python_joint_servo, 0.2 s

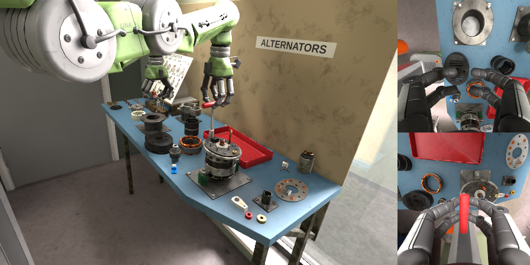R joints -24 8 75 17 136 126 -112, 542 10 264, 0 0 -100, 3 -100 0, 10, tips 19 -11 146, 18 15 145, -18 13 146, -18 -13 145. L joints 19 -5 49 66 125 141 -74, 487 337 194, 0 -1 -100, 100 0 0, 22, tips 18 19 131, 18 -19 130, -18 -18 130, -18 18 130. Torso joints 837. Base. Camera 68 -541 500, 54 72 -43, 81 -58 4
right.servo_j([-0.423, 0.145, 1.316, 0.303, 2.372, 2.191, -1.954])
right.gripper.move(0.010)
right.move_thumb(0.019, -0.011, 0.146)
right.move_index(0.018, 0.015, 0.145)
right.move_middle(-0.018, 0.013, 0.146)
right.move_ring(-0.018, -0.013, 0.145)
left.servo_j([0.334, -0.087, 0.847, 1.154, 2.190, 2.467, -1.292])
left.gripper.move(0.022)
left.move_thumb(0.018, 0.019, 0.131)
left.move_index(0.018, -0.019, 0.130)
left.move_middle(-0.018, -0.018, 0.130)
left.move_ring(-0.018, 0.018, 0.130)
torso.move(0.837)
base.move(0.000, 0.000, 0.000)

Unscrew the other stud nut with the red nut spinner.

right.servo_j([-0.422, 0.155, 1.344, 0.287, 2.351, 2.225, -1.975])
right.gripper.move(0.000)
right.move_thumb(0.019, 0.019, 0.126)
right.move_index(0.018, -0.027, 0.118)
right.move_middle(-0.018, -0.030, 0.115)
right.move_ring(-0.018, 0.028, 0.117)
left.servo_j([0.334, -0.088, 0.847, 1.155, 2.190, 2.467, -1.292])
left.move_thumb(0.018, 0.019, 0.130)
